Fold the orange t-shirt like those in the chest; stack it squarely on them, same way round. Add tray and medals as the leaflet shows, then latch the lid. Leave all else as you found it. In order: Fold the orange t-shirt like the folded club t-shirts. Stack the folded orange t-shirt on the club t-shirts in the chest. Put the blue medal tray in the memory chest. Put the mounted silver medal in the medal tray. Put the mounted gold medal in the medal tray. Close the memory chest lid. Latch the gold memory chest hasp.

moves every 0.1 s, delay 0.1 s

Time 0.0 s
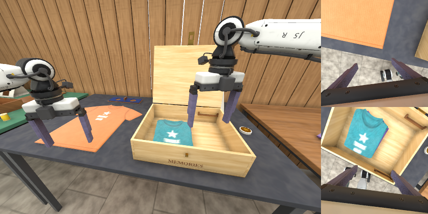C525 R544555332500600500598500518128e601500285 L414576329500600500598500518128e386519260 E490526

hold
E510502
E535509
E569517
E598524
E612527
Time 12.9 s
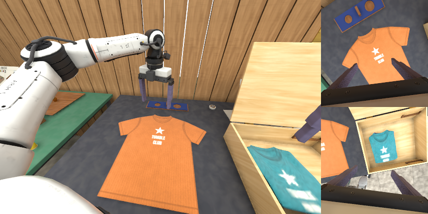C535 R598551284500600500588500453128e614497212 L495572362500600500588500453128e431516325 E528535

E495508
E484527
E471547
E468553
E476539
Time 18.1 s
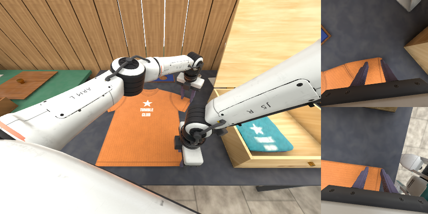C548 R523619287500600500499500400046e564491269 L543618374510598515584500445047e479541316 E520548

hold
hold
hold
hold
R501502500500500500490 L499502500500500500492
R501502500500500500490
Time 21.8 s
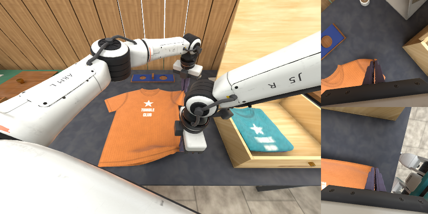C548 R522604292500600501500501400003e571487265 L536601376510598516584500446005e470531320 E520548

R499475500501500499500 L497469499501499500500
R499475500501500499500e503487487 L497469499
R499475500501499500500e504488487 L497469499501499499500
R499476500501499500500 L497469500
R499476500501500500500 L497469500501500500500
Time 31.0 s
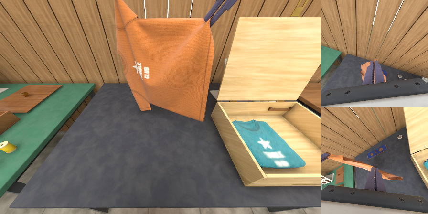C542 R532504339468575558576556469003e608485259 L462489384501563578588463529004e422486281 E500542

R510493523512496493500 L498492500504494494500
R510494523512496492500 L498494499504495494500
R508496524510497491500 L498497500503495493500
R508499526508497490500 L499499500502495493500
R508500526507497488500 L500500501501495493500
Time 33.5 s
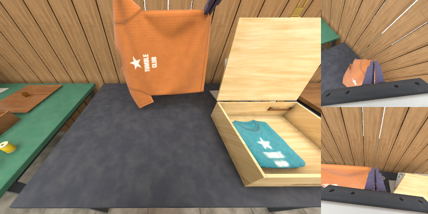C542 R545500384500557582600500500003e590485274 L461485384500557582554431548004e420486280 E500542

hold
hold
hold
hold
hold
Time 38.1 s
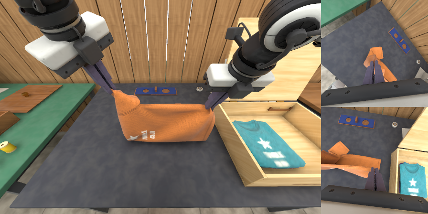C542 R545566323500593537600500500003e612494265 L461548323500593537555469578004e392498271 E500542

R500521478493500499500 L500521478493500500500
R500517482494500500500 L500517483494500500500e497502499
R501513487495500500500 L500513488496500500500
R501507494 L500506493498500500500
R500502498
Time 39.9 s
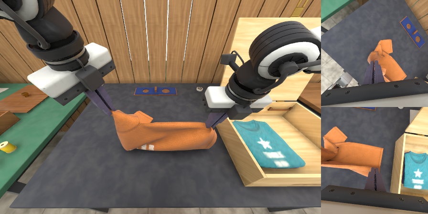C542 R545576312500597526600500500003e613496266 L461559312500597526555478581004e390500271 E500542

R497488510502498502500e501497496 L496494504501497501500
R495482516504498503500e500496495 L494491506502496502500
R493477520505497504500e501498496 L492489508502494503500
R492474521505497504500 L490487509502493503500
R492474522506497504500 L490487509503493503500
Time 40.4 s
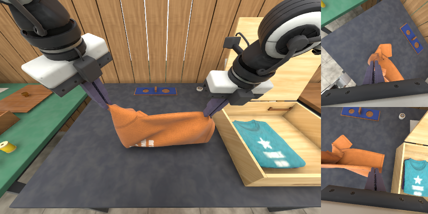C542 R542567319494595532600505504003e613495265 L458554315495596528549478585004e391498271 E500542

R491475522506496504500 L490488508503494503500
R490474521506496505500 L490487508503494503500
R489475521506497505500 L489487509503493502500
R488475521506497504500e495495502 L489487509503493503500
R488475521505496504500e494495502 L489487509503494503500
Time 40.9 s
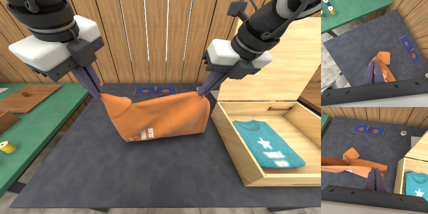C542 R537553331484590541599513511003e612495265 L452547320487594532539475589004e393495270 E500542

R488474520506496505500 L488487509503494503500
R487475520506496505500 L488488508502493503500
R487475520506497504500 L488488508502493503500
R486475520506497504500 L488487509503493502500
R486475520505497503500 L487487508504493501500
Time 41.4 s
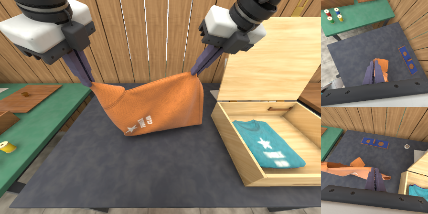C542 R530539343474584548596519519003e609493267 L446540324478591534529473592004e395492269 E500542

R485476519505497502500 L487488508505493500500
R484477519505498501500e484491507 L487488508505493499500e496496493
R484476519504498501500e482490507 L487488508505494499500
R484476518504498500500 L486488508505494499500
R482478517504498500500 L486488508505493499500
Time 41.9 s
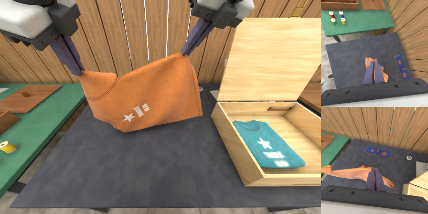C542 R521526353469579553595520526003e601490272 L439534329474588539517465592004e393491266 E500542

R481478518504498501500 L486488507505493499500
R481477517505498501500 L486488507505493499500
R481478517505498500500 L486489507505493499500
R480478516504498500500 L486489507505494499500
R479479516504498501500 L485489507505494499500
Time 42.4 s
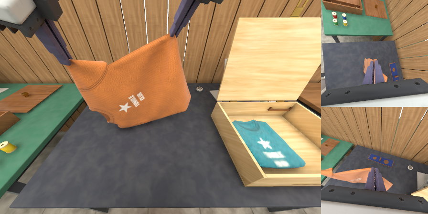C542 R511514363467575557594518531003e589487277 L431527333471585543504456590004e391491264 E500542

R479479516504498501500 L485488507505493499500
R480479515504499501500 L486489507505493499500
R483483512504499500500 L488492506504495499500
R487488509503499500500 L491494503503497499500
R494494505 L495496502502498500500
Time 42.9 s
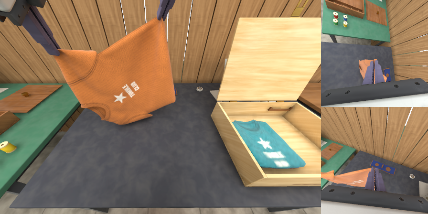C542 R500503370465571561593516534003e575485281 L424522337468582547493449586004e390492262 E500542

R499498501
hold
hold
hold
hold
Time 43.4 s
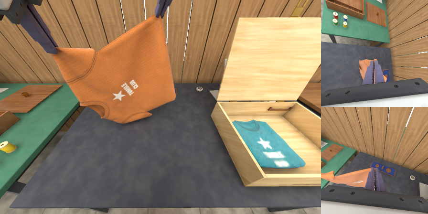C542 R500502371465571561592516534003e572485282 L423521337467582547492448585004e389492262 E500542

R500500500
hold
hold
hold
hold
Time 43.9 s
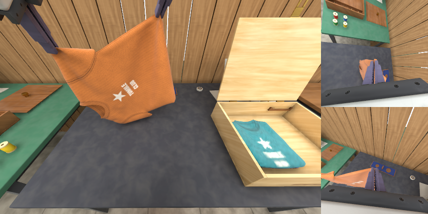C542 R500502371465571561593516534003e572485282 L423521337467582547492448585004e389492262 E500542

hold
hold
hold
hold
hold
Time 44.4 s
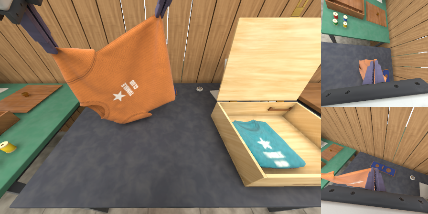C542 R500502371465571561593516534003e572485282 L423521337467582547492448585004e389492262 E500542

hold
hold
hold
hold
hold
hold
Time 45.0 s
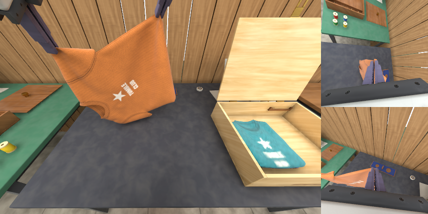C542 R500502371465571561593516534003e572485282 L423521337467582547492448585004e389492262 E500542

hold
hold
hold
hold
hold
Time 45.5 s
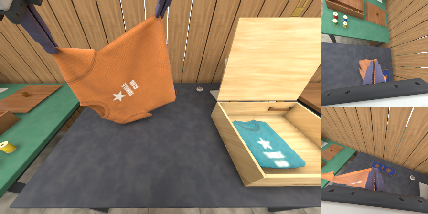C542 R500502371465571561593516534003e572485282 L423521337467582547492448585004e389492262 E500542

hold
hold
hold
R504504497499502501500 L503501499
R510508494498505501500 L507503499499500499500
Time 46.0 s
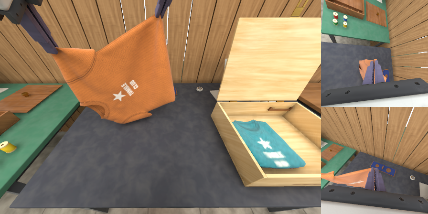C542 R500503371465571561593516534003e572485282 L423521337467582547492448585004e389492262 E500542

R516513491496508502500 L512504500
R519517488494511502500e515495490 L514504500499500499500
R520518487493512502500 L516505499498500499500e509494504
R521518486493512502500 L516505499
R522519487494512502500 L516505500499500499500
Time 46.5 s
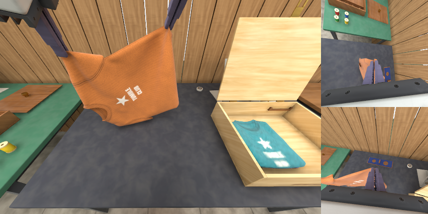C542 R509511365473575560596522515003e580483278 L430523336468584545491450586004e393490264 E500542

R521519488494512502500 L516505500
R520518487493512503500 L515505499499500499500
R521518486493512503500 L515505499498500499500
R522519487493512502500 L516505500
R521519487493512502500 L516505499499500499500
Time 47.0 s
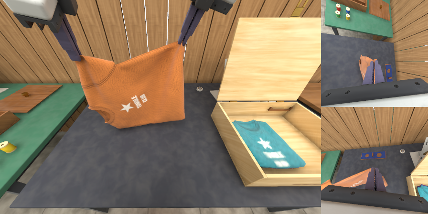C542 R521521358483581556596528490003e588483274 L439526336469585543490452587004e398488268 E500542

R520518487493512502500 L515505499499500498500
R520517487494512502500e509499492 L515505499499500498500
R516514490495510502500e507498493 L512504500499501499500
R512510493496507501500 L509503500
R506506496
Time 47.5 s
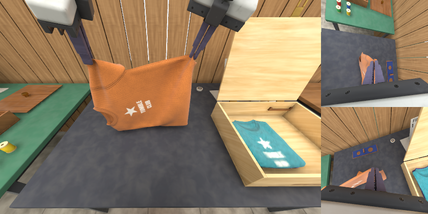C542 R531530352490586550590529468003e594483270 L446529336472586542490454588004e402487271 E500542

hold
hold
hold
hold
R500500500500501500500
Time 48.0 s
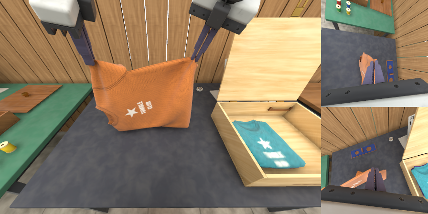C542 R532531351491587549589529466003e595483270 L447529336472586542490454588004e403487271 E500542

hold
hold
hold
hold
hold
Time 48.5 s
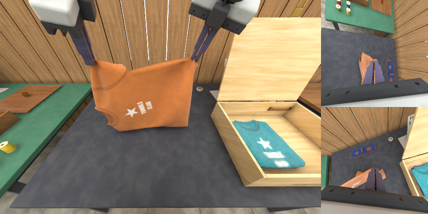C542 R532531351492587549589529465003e594483270 L447529336472586542490454588004e403487271 E500542

hold
hold
hold
hold
hold
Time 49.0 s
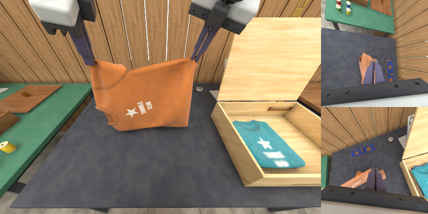C542 R532531351492587549589529465003e594483270 L447529336472586542490454588004e403487271 E500542

hold
hold
hold
hold
hold
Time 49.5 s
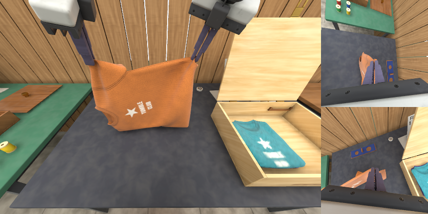C542 R532531351492587549589529465003e594483270 L447529336472586542490454588004e403487271 E500542

hold
hold
hold
hold
hold
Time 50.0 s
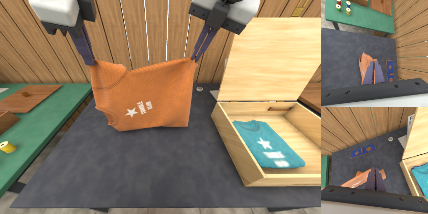C542 R532531351492587549589529465003e594483270 L447529336472586542490454588004e403487271 E500542

hold
hold
R503501499499502501500 L503498502499500500500
R506502499499505501500 L507496505
R511503498498508502500 L511493508499502501500
R513503497497510502500 L512491510500503502500
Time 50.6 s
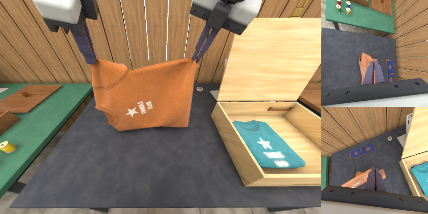C542 R533532351492587549588529462003e595483270 L448528337472587541490455589004e405487272 E500542

R514504497497511502500 L513491510500502502500
R514504498497511502500 L514491510500502501500
R514504497497511502500 L514491511499503501500
R513504497497510502500 L513491511499503501500
R511504498497508502500 L511492509
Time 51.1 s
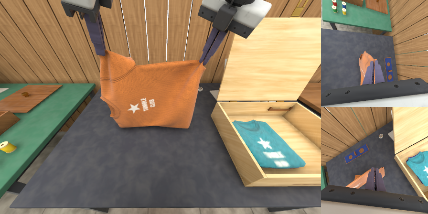C542 R540534349498589545577530444003e596483268 L456523343471587541495456590004e414485276 E500542

R508502499498506501500 L508494506501501501500
R504501499
R501500499500501500500 L501499500500501500500
L500500500
hold
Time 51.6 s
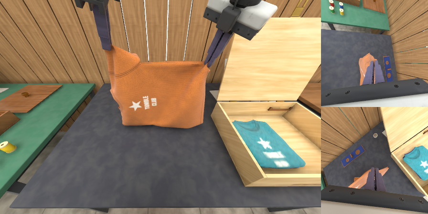C542 R544535348500590543571530436003e597484268 L459521345471587541498457590004e419484277 E500542

hold
hold
hold
hold
hold
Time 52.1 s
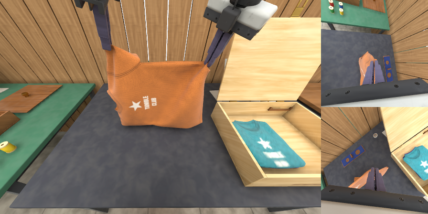C542 R544535348500590543571530436003e597484268 L459521345471587541498457590004e419484278 E500542

hold
hold
hold
hold
hold
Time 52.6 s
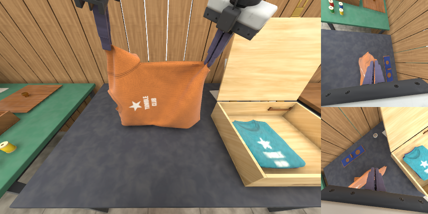C542 R544535348500590543571530436003e597484268 L459521345471587541498457590004e419484277 E500542

hold
hold
hold
hold
hold
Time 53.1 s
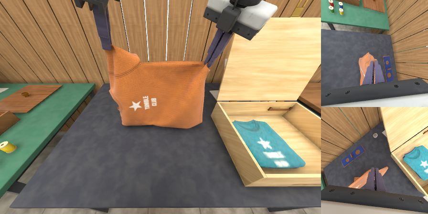C542 R544535348500590543571530436003e597484268 L459521345471587541498457590004e419484277 E500542

hold
hold
hold
hold
hold
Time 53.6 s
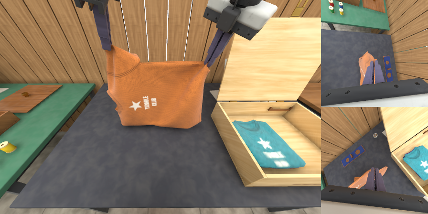C542 R544535348500590543571530436003e597484268 L459521345471587541498457590004e419484277 E500542

hold
hold
hold
hold
hold
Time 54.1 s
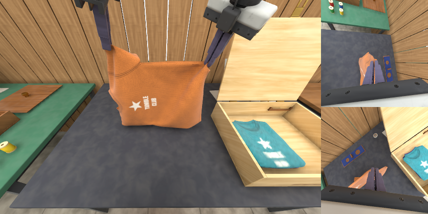C542 R544535348500590543571530436003e597484268 L459521345471587541498457590004e419484277 E500542

hold
hold
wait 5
R500502496 L499502495499499499500e498496494
R499504490500499500500 L499505490e495494491
R498506485500497499500 L498508484498499498500e491495490
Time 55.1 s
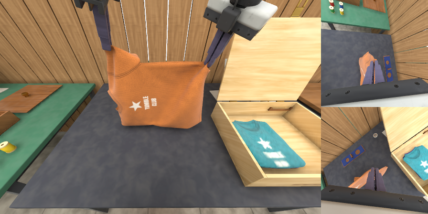C542 R544535348500591542571530436003e598484268 L459521344472587540497457590004e418483276 E500542

R497508482500496498500 L496511480497499497500e486498490
R496508483500497498500 L495513480497498497500
R495506485499497498500e502497494 L495513480497498497500
R494505489498495498500e499497498 L494514481497498497500
R492505493497495498500e497498502 L492514482497498497500
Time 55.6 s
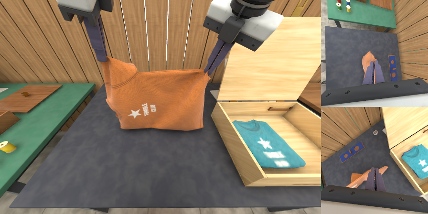C542 R542539339500590543576528441003e601483264 L457527335475590536493461592004e411482272 E500542

R490504495497495498500 L490514483497499497500
R488503496497495498500 L488515484497499497500
R488502496497494498500 L488515484497498498500
R488502497497494498500 L489515485497498498500
R491503497497495498500 L491516485498498498500
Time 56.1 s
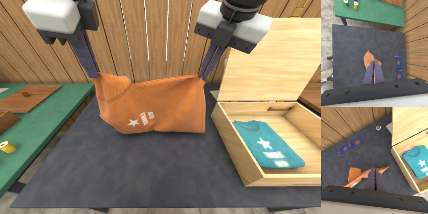C542 R536541336500592538583522448003e598483267 L452536325479593531489466593004e401486269 E500542

R493504495496494497500 L494517484497498498500
R496505493496493497500 L497517483496500497500
R498507492495493498500 L499518482495502497500
R499509490495493498500 L500518482495502498500
R500511489495493498500 L500517482495502498500
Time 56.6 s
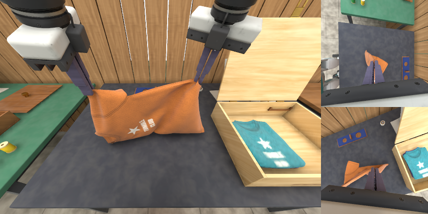C542 R533544333500595531589514457003e595483270 L449545316483595526487472595004e393491266 E500542

R500514487495493498500 L501517482495503498500e491506495
R500515486495493498500 L501518483495503497500
R500516485495492498500e502503501 L501518483495502497500
R500516485495493498500 L500517483496502498500
R500513487496495498500 L500514486497502499500
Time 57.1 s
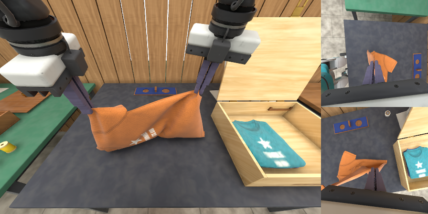C542 R533551326499598522595508469003e597485271 L449555307488598518490481598004e388495265 E500542

R500510490497496499500 L501510490497501498500
R500505495 L501505495
R500501499499499500500
R500500500
hold
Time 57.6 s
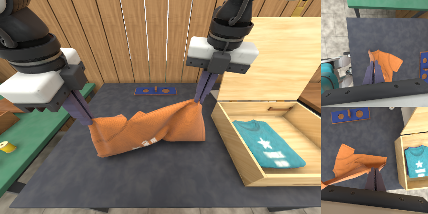C542 R533555322500598518597505475003e597487272 L449559302491599514492485598004e386498264 E500542

hold
hold
hold
hold
hold
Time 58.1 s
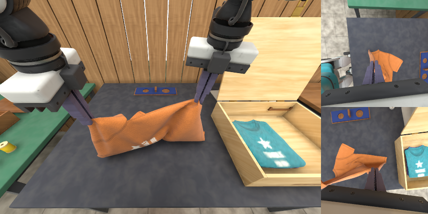C542 R533556322500598517597505475003e597487272 L449559302490599514492485599004e386498264 E500542

hold
hold
hold
hold
hold
